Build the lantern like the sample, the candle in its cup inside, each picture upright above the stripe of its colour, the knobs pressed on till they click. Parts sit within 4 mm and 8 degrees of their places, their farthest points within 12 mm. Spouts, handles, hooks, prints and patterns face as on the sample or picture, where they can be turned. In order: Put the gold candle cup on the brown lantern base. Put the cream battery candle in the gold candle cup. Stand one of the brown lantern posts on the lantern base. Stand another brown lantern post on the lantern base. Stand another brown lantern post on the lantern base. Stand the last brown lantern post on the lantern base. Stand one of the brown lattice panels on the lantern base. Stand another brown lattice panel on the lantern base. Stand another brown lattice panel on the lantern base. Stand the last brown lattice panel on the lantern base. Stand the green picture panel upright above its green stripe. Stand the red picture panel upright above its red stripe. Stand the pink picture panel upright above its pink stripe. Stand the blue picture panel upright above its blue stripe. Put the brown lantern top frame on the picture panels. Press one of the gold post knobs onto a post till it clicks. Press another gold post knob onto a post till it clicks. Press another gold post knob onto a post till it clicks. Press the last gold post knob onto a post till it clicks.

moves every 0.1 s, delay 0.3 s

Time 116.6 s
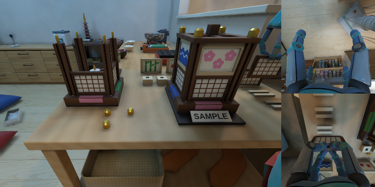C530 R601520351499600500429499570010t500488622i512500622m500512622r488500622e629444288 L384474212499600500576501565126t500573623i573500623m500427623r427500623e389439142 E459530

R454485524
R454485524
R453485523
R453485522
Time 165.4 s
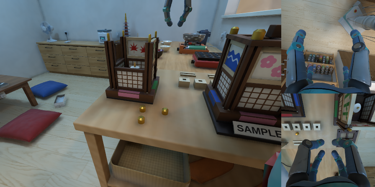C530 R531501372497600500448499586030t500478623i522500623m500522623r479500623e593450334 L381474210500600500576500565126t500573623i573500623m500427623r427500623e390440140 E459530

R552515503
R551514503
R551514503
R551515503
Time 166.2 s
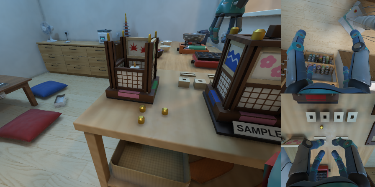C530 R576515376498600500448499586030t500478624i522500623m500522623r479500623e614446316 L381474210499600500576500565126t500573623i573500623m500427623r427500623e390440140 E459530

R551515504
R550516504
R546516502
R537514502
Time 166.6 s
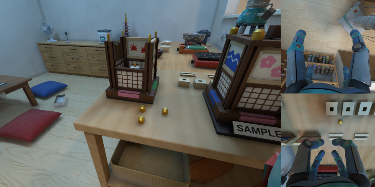C530 R598522378498600500448499586030t500478624i522500623m500522623r479500623e618446311 L381474210499600500576500565126t500573623i573500623m500427623r427500623e390440140 E459530

R524512501
R512509501
R504505500
hold
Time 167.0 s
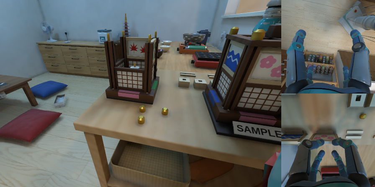C530 R616529379498600500449499586030t500478624i522500623m500522623r479500623e618447312 L381474210499600500576500565126t500573623i573500623m500427623r427500623e390440140 E459530

hold
hold
R500506500
R501514500t500505499i496500500m500497500r504500500
R501515500t500506499i495500500m500496500
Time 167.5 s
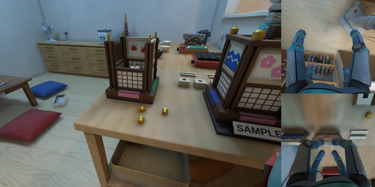C530 R618532379498600500448499586030t500478624i522500623m500522623r479500623e618448313 L381474210499600500576500565126t500573623i573500623m500427623r427500623e390440140 E459530

R500512500t500506500i495500500r504500500
R501506499t500504500i495500500m500496500r505500500
Rt500504500i495500500m500496500r505500500
R500499500t500505500i495500500m500496500
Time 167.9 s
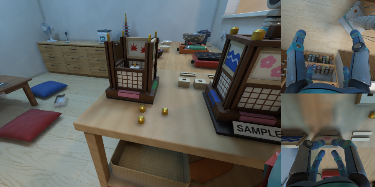C530 R618536379498600500448499586025t500482623i520500623m500520623r481500623e616449315 L381474210499600500576500565126t500573623i573500623m500427623r427500623e390440140 E459530

Rt500499500i495500500m500496500r500500499
R500499500500500499500t500501500i499500500m500499500r501500500
R500499500t500508496i489500494m500489495r513500494
Rt500516491i479500486m500480488r523500487
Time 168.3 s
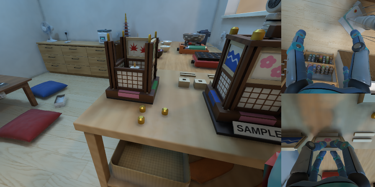C530 R618538379499600500449499586017t500486623i515500624m500516623r484500624e616449315 L381474210499600500576500565126t500573623i573500623m500427623r427500623e390440140 E459530

Rt500520487i472500480m500473481r529500480
R500495500i474500482m500475483r527500482
R500490500
R499481499t500517489
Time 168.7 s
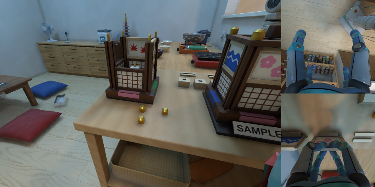C530 R618538379499600500449500586013t500488623i512500623m500514622r486500623e616449315 L381474210499600500576500565126t500573623i573500623m500427623r427500623e390440140 E459530

R498470499
R490462497
R477459493
R465462489
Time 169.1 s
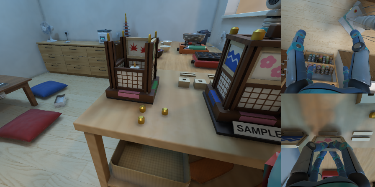C530 R618534379499600500448500586011t500489622i511500622m500513622r487500622e617448314 L381474210499600500576500565126t500573623i573500623m500427623r427500623e390440140 E459530

R457470487
R452476486
R451480486
R450482485
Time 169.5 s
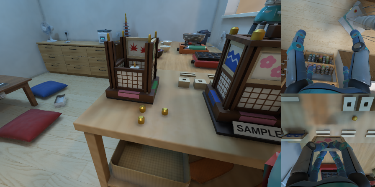C530 R609518377500600500448499586011t500489622i511500622m500513622r487500622e620444307 L381474210499600500576500565126t500573623i573500623m500427623r427500623e390440140 E459530

R449482485500500501500
R449482485
R449482485
R450482485
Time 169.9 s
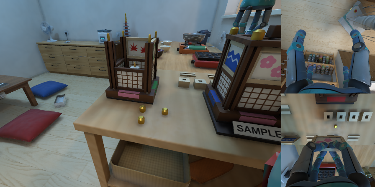C530 R587509370500600500448500586011t500489622i511500622m500513622r487500622e620442306 L381474210499600500576500565126t500573623i573500623m500427623r427500623e390440140 E459530

R450483485
R449482485
R449482485
R449482485
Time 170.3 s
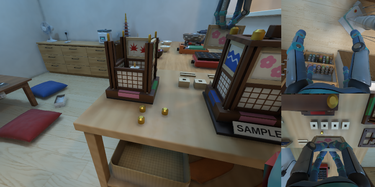C530 R565501363500600500448500586011t500489622i511500622m500513622r487500622e617443311 L381474210499600500576500565126t500573623i573500623m500427623r427500623e390440140 E459530

R450482485
R450482485e466502527
R450482485e462499525
R449481485
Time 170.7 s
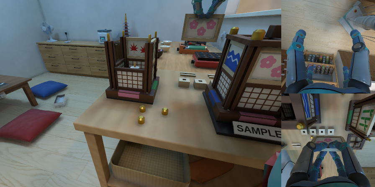C530 R543494356500600500448500585011t500489622i511500622m500513622r487500622e608446323 L381474210499600500576500565126t500573623i573500623m500427623r427500623e390440140 E459530

R449482485
R450483485
R450485484
R453493485i476499483m499476484r526499482
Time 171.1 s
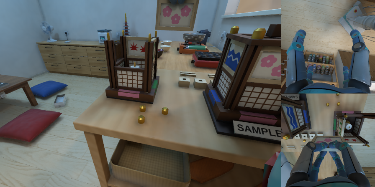C530 R521486350500600500448500585011t500489622i511500622m500513622r487500622e591446334 L381474210499600500576500565126t500573623i573500623m500427623r427500623e390440140 E459530

R459505487
R472512491e475502504
R488514496
R498510499i476499484m499476484r526499482
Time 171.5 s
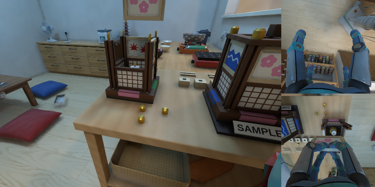C530 R499480343500600500448500585011t500489622i511500622m500513622r487500622e570445341 L381474210499600500576500565126t500573623i573500623m500427623r427500623e390440140 E459530

Ri476499484m499476484r526499482
Ri476499484m499476484r526499482
Ri476499484m499476484r526499482
Ri476499484m499476484r526499482
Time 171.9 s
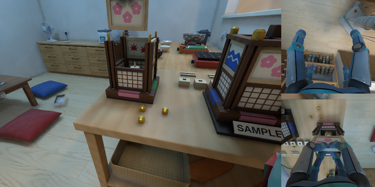C530 R492486340500600500448500586011t500489622i511500622m500513622r487500622e563447342 L381474210499600500576500565126t500573623i573500623m500427623r427500623e390440140 E459530

Ri476499484m498476484r526499482
R501499499i476499484m498476484r526499482
R501500499500499499500i476499484m498476484r526499482
R500501499500499498500i476499484m498476484r526499482
R500502499i476499484m498476484r526499482
R500503500i476499484m498476484r526499482
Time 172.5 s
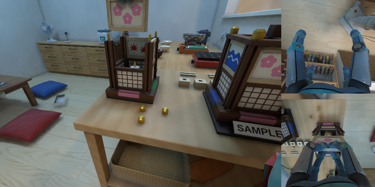C530 R492487340500600500448500585011t500489622i511500622m500513622r487500622e563447342 L381474210499600500576500565126t500573623i573500623m500427623r427500623e390440140 E459530

R501504500i476499484m498476484r526499482
R501505499i476499484m498476484r526499482
R501505499i476499484m498476484r526499482
R501504500i476499484m498476484r526499482
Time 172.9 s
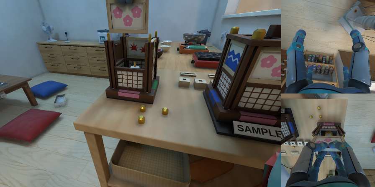C530 R492488340502600500447501585011t500489622i511500622m500513622r487500622e563448342 L381474210499600500576500565126t500573623i573500623m500427623r427500623e390440140 E459530

R501504500i476499484m498476484r526499482
R500504499i476499484m498476484r526499482
R500504499i476499484m498476484r526499482
R501504499i476499484m498476484r526499482
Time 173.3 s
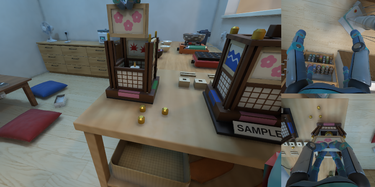C530 R492491340502600500447501585011t500489622i511500622m500513622r487500622e563449342 L381474210499600500576500565126t500573623i573500623m500427623r427500623e390440140 E459530

R501504500i476499484m498476484r526499482
R501504500i476499484m498476484r526499482
R500502499i476499484m498476484r526499482
R500500499i476499484m498476484r526499482
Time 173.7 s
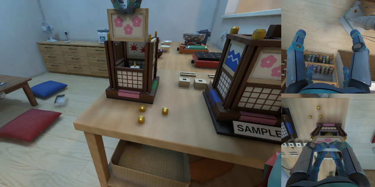C530 R492493340502600500447501585011t500489622i511500622m500513622r487500622e563450343 L381474210499600500576500565126t500573623i573500623m500427623r427500623e390440140 E459530

Ri476499484m498476484r526499482
Ri476499484m498476484r526499482
R501499499i476499484m498476484r526499482
R501504499i476498484m498476484r526499482
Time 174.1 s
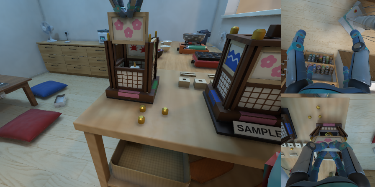C530 R492494340502600500447501585011t500489622i511500622m500513622r487500622e563450343 L381474210499600500576500565126t500573623i573500623m500427623r427500623e390440140 E459530

R501511500i476498484m498476484r526499482
R500522500t499518489i476498484m498476484r526498482
R500529499t499518489i476498484m498476484r526498482
R500528499t499518489i476498484m498476484r526498482
R500521500t499518489i476498484m498476484r526498482
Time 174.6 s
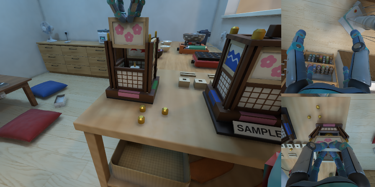C530 R492498340502600500447501585011t500489622i511500622m500513622r487500622e564452343 L381474210499600500576500565126t500573623i573500623m500427623r427500623e390440140 E459530

R501513500i476498484m498476484r526498482
R501508499t499514492i481499489m498481489r521499488
R500504499t500505498i493499497m499493497r508499497
Rt500499500i501500500m500501500r499500500
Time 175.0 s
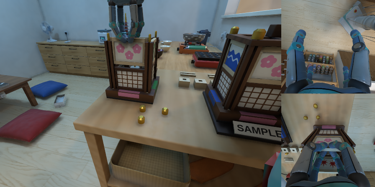C530 R491510340502600499448501585011t500489622i511500622m500513622r487500622e564457344 L381474210499600500576500565126t500573623i573500623m500427623r427500623e390440140 E459530

Rt500498500i502500500m500502500r498500500
Rt500497499i503500499m500503499r497500499
Rt500497499
Ri502500500m500502500r498500500
R501498499i502500500m500502500r498500500
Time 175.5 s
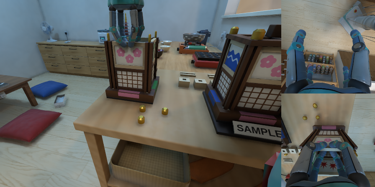C530 R491511340502600500448501585015t500487623i513500623m500515622r485500623e564458344 L381474210499600500576500565126t500573623i573500623m500427623r427500623e390440140 E459530

R501493499i501500500m500501500r499500500
R502486500t500499500i502500500
R507475503t500498501i502500501m500500501e506486497
R516469506i502500501r499500501
